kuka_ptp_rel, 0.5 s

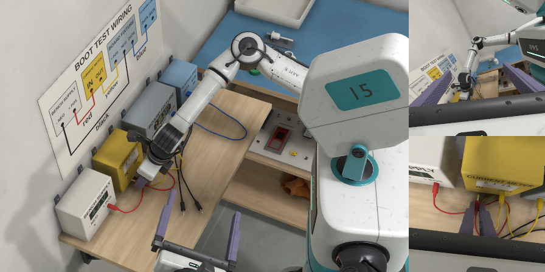R joints 110 23 -125 88 -94 61 85, 600 -167 44, 37 -12 -92, -32 -95 0, 12. L joints 48 42 0 107 -49 84 -48, 379 145 402, -5 -100 -7, -95 7 -32, 128. Torso joints 336. Camera 279 835 1427, 9 -65 -75, -99 -12 -1

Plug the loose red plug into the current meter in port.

R: PTP_REL {A1 -0.51, A2 -0.50, A3 0.27, A4 -1.91, A5 0.56, A6 0.20, A7 -0.90}
R: GRIP(0.1)
